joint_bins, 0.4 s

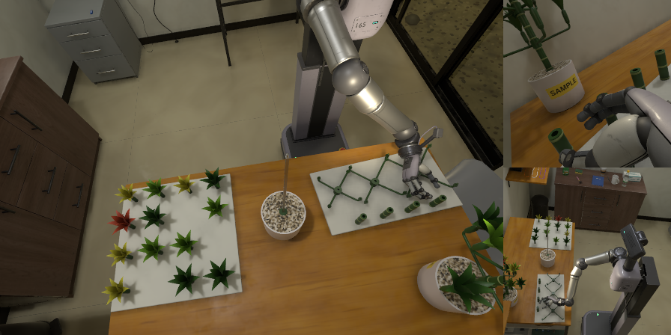R joints 76 -3 49 70 5 76 30, 600 99 69, 79 53 -31, 56 -83 0, 35, tips 13 16 104, 20 63 105, 5 63 105, -9 34 55. Torso joints 843. Base. Camera 827 -409 807, -48 -1 -88, 13 99 -9

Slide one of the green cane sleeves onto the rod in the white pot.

118 114 128 92 130 110 124 109 128 128 128 128 128 128 128 128 128 128 128 128 128 128 128 128
